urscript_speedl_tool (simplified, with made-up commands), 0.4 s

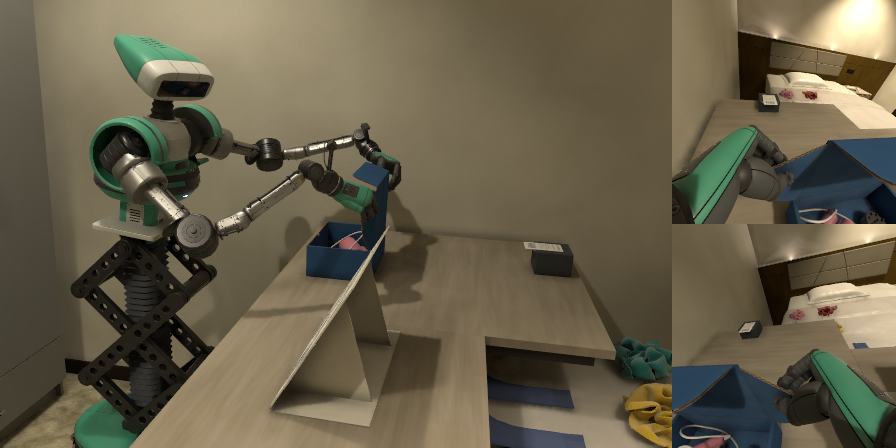R 100 429 1711, 27 68 68, 92 1 -38, 0, tips 16 40 124, 22 52 125, 4 51 124, -13 50 122, -28 49 110. L 187 432 2078, -7 69 -72, -99 1 11, 0, tips 14 -40 124, 18 -52 125, 2 -52 125, -13 -51 122, -28 -49 109. Base. Camera 1462, 1 27 96, 100 -3 0

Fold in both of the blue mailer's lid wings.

right: speedl(in_tool([0.002, -0.039, 0.005, -0.48, 0.11, 0.43]), a=5)
right: rq_move(255)
right: set_thumb([0.000, 0.000, 0.000])
right: set_index([0.001, -0.003, 0.002])
right: set_middle([0.000, 0.000, 0.000])
right: set_ring([0.000, 0.000, 0.000])
right: set_little([0.000, 0.000, 0.000])
left: speedl(in_tool([0.004, 0.046, 0.006, 0.60, 0.12, -0.55]), a=5)
left: rq_move(255)
left: set_thumb([0.000, 0.000, 0.000])
left: set_index([0.000, 0.000, 0.000])
left: set_middle([0.000, 0.000, 0.000])
left: set_ring([0.000, 0.000, 0.000])
left: set_little([0.000, 0.000, 0.000])
set_base([0.000, 0.000, 0.000])
